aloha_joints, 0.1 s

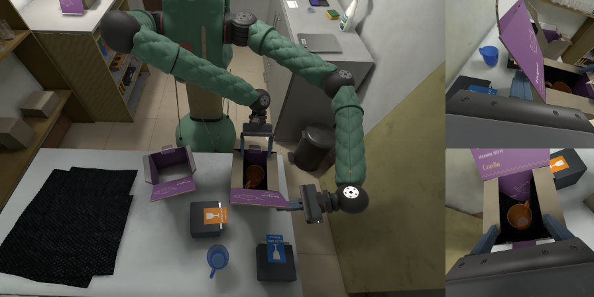R joints 117 -7 -116 99 -112 70 -66, 719 301 921, 68 1 -73, 0 -100 0, 96. L joints 86 50 -87 64 -28 76 -85, 951 363 959, 1 -91 -42, -100 -1 0, 0. Torso joints 541. Base. Camera 1210 180 1657, -57 -1 -82, -4 100 1
[1.508, 0.874, -1.520, 1.123, -0.486, 1.330, -1.486, 0.00, 2.044, -0.119, -2.023, 1.734, -1.949, 1.219, -1.153, 0.88, 0.541, 0.000, 0.000, 0.000]

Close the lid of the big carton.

[1.531, 0.923, -1.512, 1.209, -0.495, 1.315, -1.427, 0.00, 2.042, -0.119, -2.024, 1.733, -1.949, 1.217, -1.154, 0.88, 0.541, 0.000, 0.000, -0.001]
